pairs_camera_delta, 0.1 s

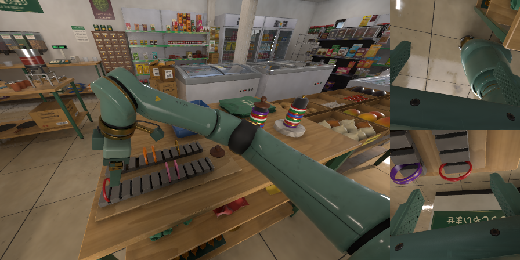R -214 95 348, -37 77 51, 39 63 -67, 87. L -456 123 160, 0 83 55, 94 -19 28, 110. Base. Head -20 34. Camera 421, 0 -83 -56

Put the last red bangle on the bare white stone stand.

R: position x=-37 y=+20 z=+3 rotation rx=-2.5 ry=-0.6 rz=+3.5 | L: position x=+0 y=+0 z=+0 rotation rx=+0.0 ry=+0.0 rz=-0.1 | base forward=+0 left=+0 turn_left=+0.0
